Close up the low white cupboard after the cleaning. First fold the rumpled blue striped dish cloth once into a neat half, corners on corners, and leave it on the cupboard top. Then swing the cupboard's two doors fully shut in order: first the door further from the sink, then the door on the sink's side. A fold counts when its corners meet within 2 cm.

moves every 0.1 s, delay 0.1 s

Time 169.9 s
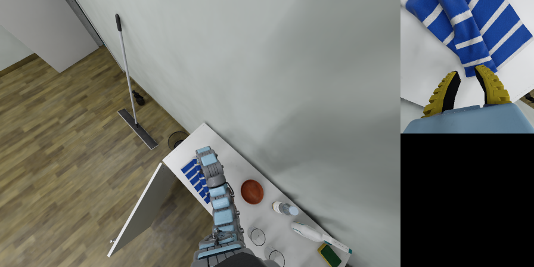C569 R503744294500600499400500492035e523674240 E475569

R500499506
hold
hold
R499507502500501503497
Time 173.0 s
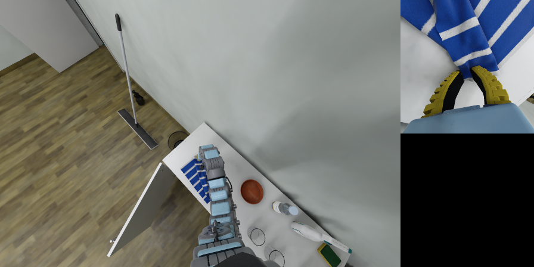C569 R502754300490600499401490495019e521677246 E475569

R499502500
hold
R498501500500500501500
hold
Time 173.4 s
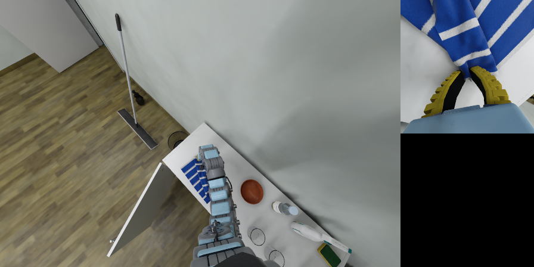C569 R502754300491600499401491495014e521677246 E475569

hold
R499499500
R499498500500500500493
R500498500500500500493
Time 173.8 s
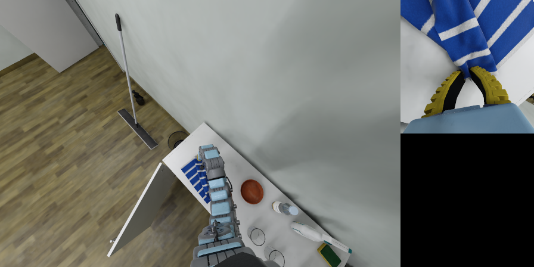C569 R502754300490599499401490495014e522677246 E475569

R500499500500500500494
hold
hold
hold
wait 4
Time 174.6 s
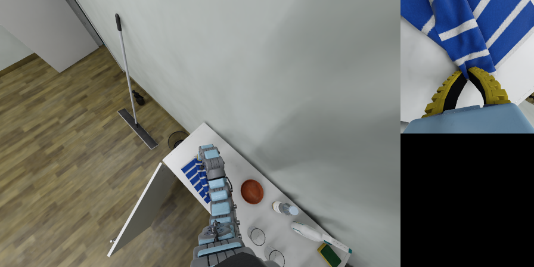C569 R502753300490600499401490495005e522677246 E475569

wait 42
R497489497500498500500
R494478494501495500500
R489474493501492499500
R486474491500490498500
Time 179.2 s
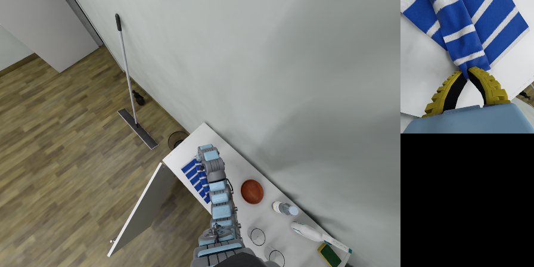C569 R500747298491600500401491490005e522676244 E475569

R480477491500487498500
R477482489499484498500
R475489490499484498500
R475494489500483498500
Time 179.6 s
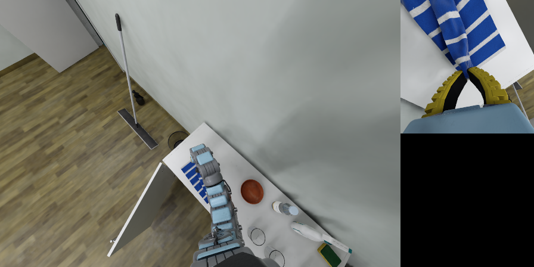C569 R491737294494600500405494469005e519673242 E475569

R474499488500483498500
R474504488500484498500
R473509489501485498500
R474514488501486498500
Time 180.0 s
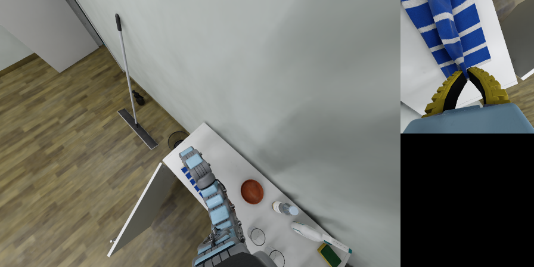C569 R479738289497600499415497447005e515672243 E475569

R478516490500489499500
R482517492500492499500
R487516494501496500500
R490513495
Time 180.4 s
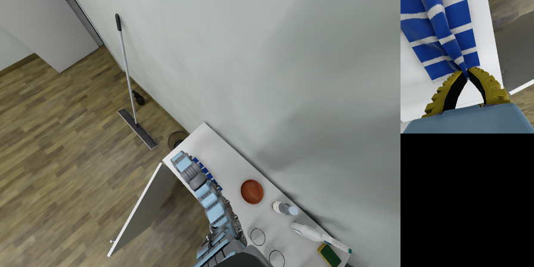C569 R471744285500600499424500435005e509675243 E475569

R496507497
hold
hold
hold
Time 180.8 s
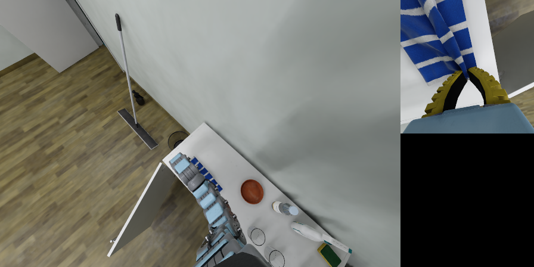C569 R468748284499600500424500434005e507676242 E475569

hold
R503506502
R506511504500500500504
R505510504
R503505502500500500512
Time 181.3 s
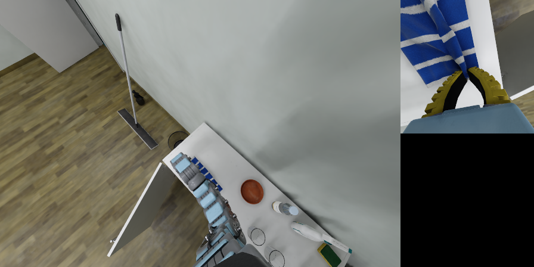C569 R469750284499600500424500434005e508677243 E475569

R500502500
R498500498
R493499494
R490500490
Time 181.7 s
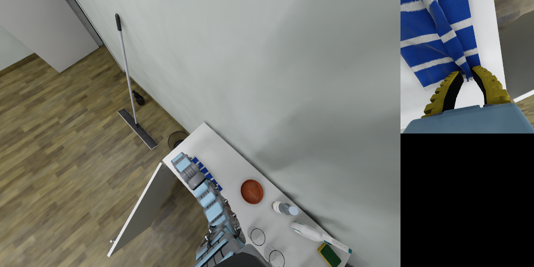C569 R470752285499600500424499435021e508677243 E475569

R487500488
R487499489
R487497490
R490493490
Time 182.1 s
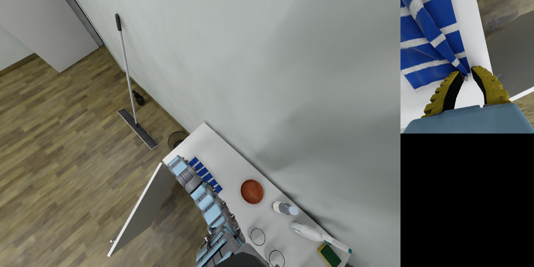C569 R465752281499600500424500434021e504678240 E475569

R494480491
R499469492
R504470494
R509479494
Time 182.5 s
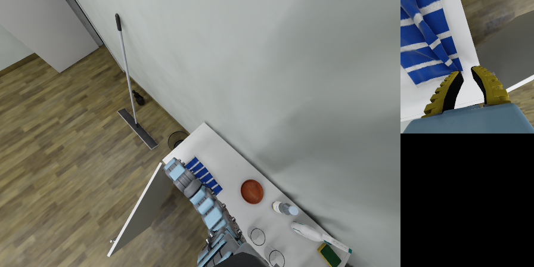C569 R462743276499600501424500435021e504675236 E475569

R507490496
R503498498
hold
hold
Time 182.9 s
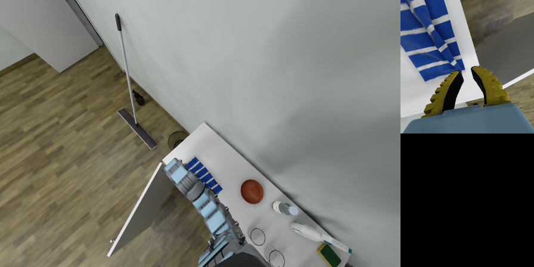C569 R464737274499600500424500435021e506674235 E475569

R505507508500498500503
R511514516500496500508
R514515518500495500500
R512513515500496500500
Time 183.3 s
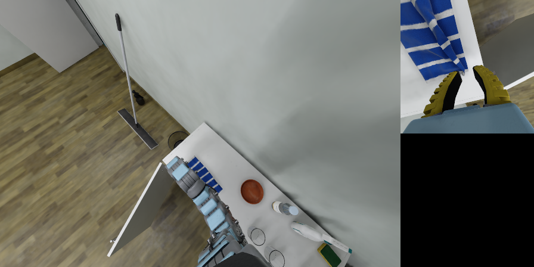C569 R467740278499600500426499432031e507674238 E475569

R506507510
R502502504501499500500
hold
hold
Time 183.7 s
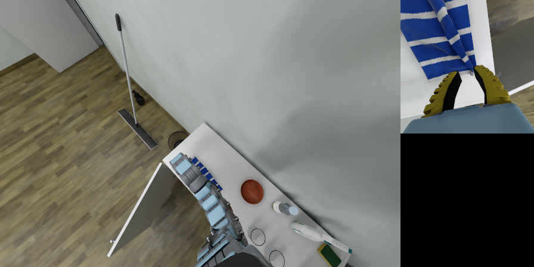C569 R470744282499600500429499429031e509675241 E475569

R499503499500497500500
R497506498500493500500
R495507498500490500500e502500506
R495508498500489500500
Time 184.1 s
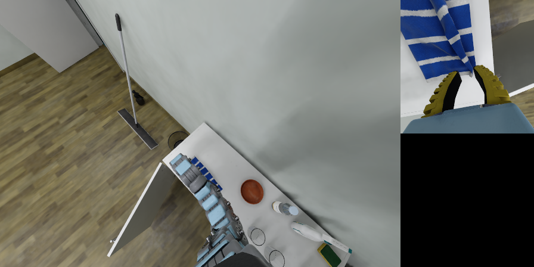C569 R469745282499600500433500426031e509675241 E475569

R496509499500492500500
R497510499500496500500
R499511500
R500511499
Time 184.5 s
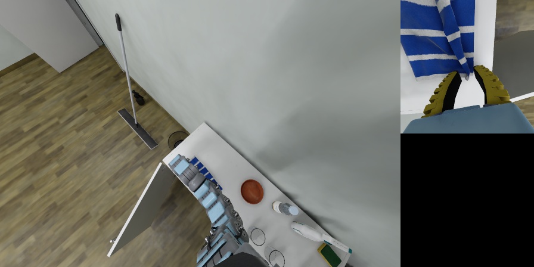C569 R467749281500600500442500418031e509676243 E475569

R500506499
hold
R500500500
hold
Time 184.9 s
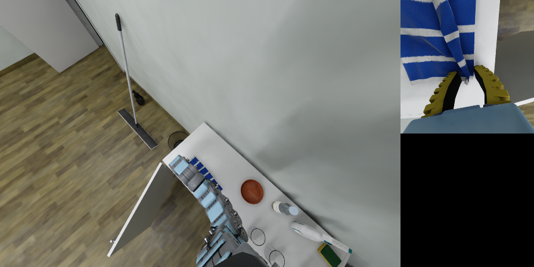C569 R467752281500600500442500418031e508676243 E475569

R500500500500500500469
hold
hold
hold
hold
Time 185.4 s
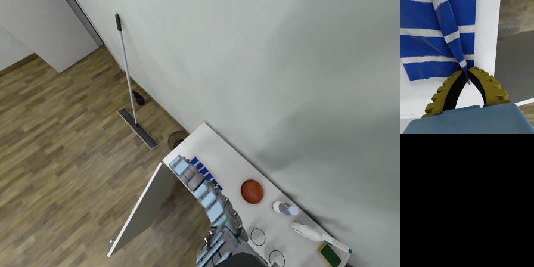C569 R467753281500600500442500418005e509677243 E475569

hold
hold
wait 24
R501495501503503498500
R502488501505506496500
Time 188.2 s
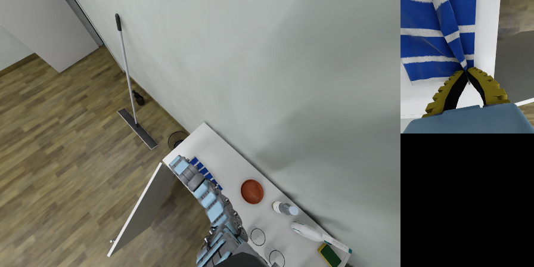C569 R468752281500600500442500419001e509677243 E475569

R503484499506509494500
R505482499507511491500
R505482499509510490500
R506483500510509490500
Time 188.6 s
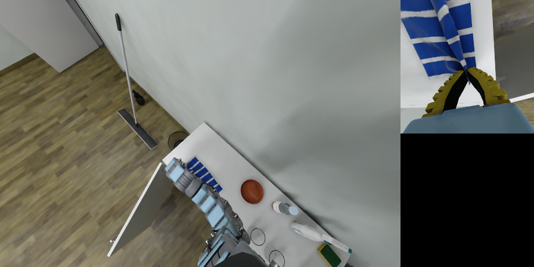C569 R469746281509599509433512427000e507675239 E475569

R507487499508507492500
R505490500506505494500
R503494500504503496500
R501498500
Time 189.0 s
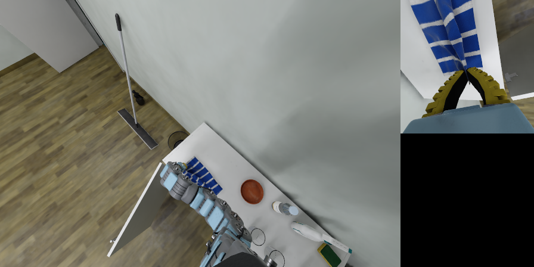C569 R471739281522596520428530437000e504674236 E475569

hold
hold
hold
hold
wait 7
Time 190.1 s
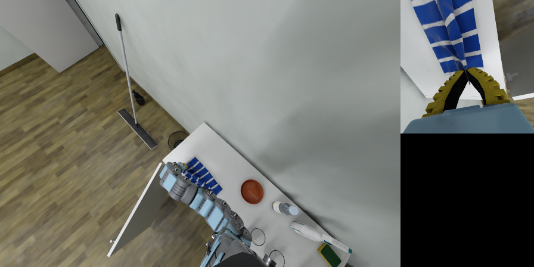C569 R471739281523595521428531438000e504674236 E475569

hold
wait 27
R496503499503500496500
R493506499507500492500
R489508498509500489500
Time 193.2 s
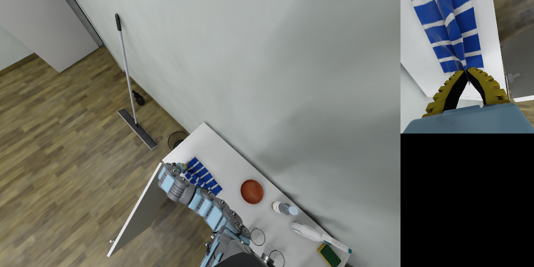C569 R470740281526593524429536439000e502675236 E475569

R490510497511501487500
R491513496512500486500
R493515496512500486510
R496514497510500488508
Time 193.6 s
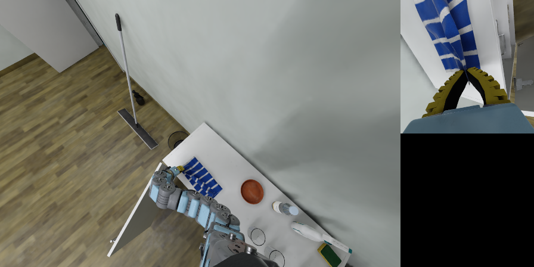C569 R466745280544581539439558447002e490678234 E475569

R498511497508500490505
R496505495505500495500
R492498492
R491493490500500500500
